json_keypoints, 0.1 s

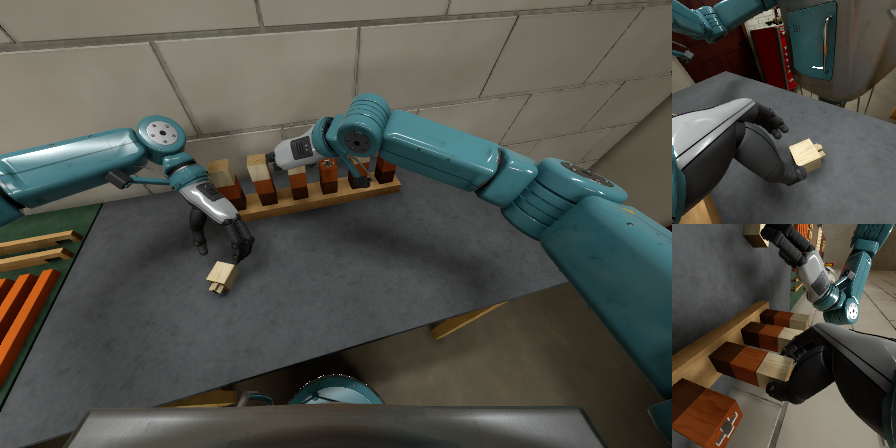R 588 94 143, 73 20 -65, -27 96 -1, 34, tips 15 21 124, 21 70 125, 4 71 125. L 390 228 73, -49 11 -87, 23 97 0, 59, tips 15 -10 124, 21 -84 125, 4 -84 125. Base. Camera 165 0 459, 61 0 -79, 0 -100 0
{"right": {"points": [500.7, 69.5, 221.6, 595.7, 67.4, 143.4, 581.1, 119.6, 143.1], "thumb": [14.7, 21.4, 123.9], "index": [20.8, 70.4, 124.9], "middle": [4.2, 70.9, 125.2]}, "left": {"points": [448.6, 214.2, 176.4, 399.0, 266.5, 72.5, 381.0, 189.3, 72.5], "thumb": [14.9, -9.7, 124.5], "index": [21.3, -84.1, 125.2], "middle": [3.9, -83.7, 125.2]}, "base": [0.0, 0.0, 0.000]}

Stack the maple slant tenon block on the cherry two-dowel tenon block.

{"right": {"points": [500.7, 69.5, 218.8, 593.7, 74.6, 140.6, 583.1, 112.5, 140.3], "thumb": [16.9, 45.9, 117.1], "index": [20.2, 54.0, 120.2], "middle": [3.9, 62.5, 121.8]}, "left": {"points": [448.5, 214.0, 176.4, 399.0, 266.3, 72.5, 380.9, 189.0, 72.5], "thumb": [14.9, -9.5, 124.5], "index": [21.6, -84.3, 125.1], "middle": [3.9, -83.5, 125.2]}, "base": [0.0, 0.1, 0.000]}
